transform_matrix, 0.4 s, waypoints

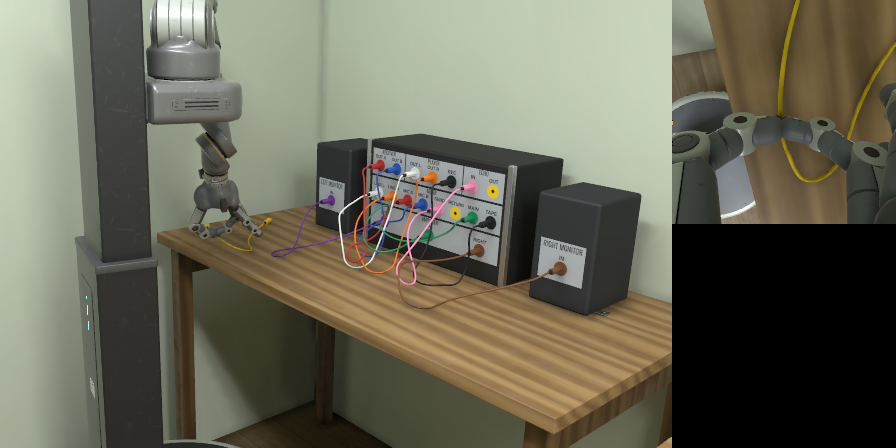R 220 267 42, 12 37 -92, 99 -3 12, 0, tips 0 -12 159, 30 95 177, 0 6 162, -30 108 171. Camera -419 -1528 599, 47 84 -27, 88 -48 3
matrix: -0.014 0.992 0.123 0.220 0.927 -0.033 0.373 0.267 0.374 0.119 -0.920 0.042; gripper: 0.000; thumb: 0.000 -0.012 0.159; index: 0.030 0.095 0.177; middle: 0.000 0.006 0.162; ring: -0.030 0.108 0.171

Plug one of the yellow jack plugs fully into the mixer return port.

matrix: -0.130 0.989 0.077 0.251 0.928 0.093 0.361 0.185 0.350 0.119 -0.929 0.027; gripper: 0.001; thumb: 0.000 0.009 0.143; middle: 0.000 -0.027 0.134; ring: -0.030 0.108 0.170
